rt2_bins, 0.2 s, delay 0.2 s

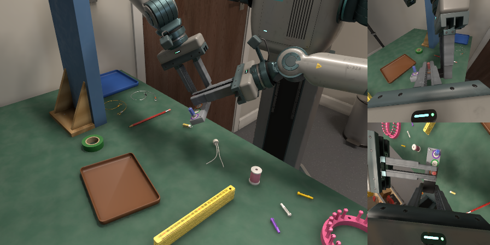R 506 -60 151, -18 46 -87, 31 -81 -50, 37. L 560 -49 171, 32 -81 -49, -92 -39 5, 10. Camera 1154 358 570, -66 -50 -55, -61 79 2

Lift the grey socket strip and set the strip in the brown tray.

0 128 128 128 128 128 128 200 129 129 127 123 141 135 254
